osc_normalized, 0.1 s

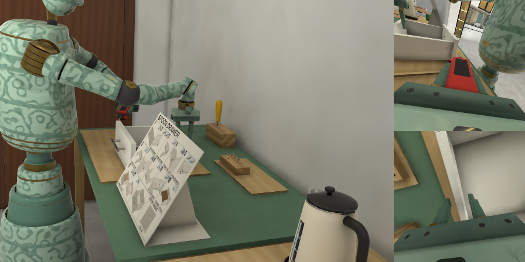R 589 -66 103, -2 -1 -100, -97 -22 2, 41. L 336 230 123, -21 -96 -18, -98 20 6, 42. Base. Camera 373 -1790 644, 15 95 -28, 99 -13 7

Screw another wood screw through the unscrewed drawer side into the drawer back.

[0.000, -0.001, 0.080, 0.000, 0.000, 0.000, 0.25, 0.042, -0.009, 0.104, 0.078, -0.005, 0.012, 0.43, 0.000, 0.000, 0.000]
